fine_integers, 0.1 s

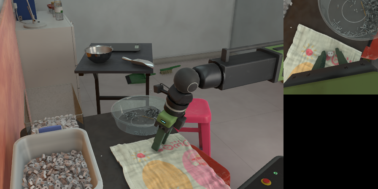R 323 696 20, 31 9 -95, 28 -96 0, 36. Camera -264 1291 593, 68 -60 -43, -66 -75 0
32285,69605,1991,-30213,-4390,-4960,3636

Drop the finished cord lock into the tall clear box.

32275,69601,1988,-30223,-4388,-4949,1736
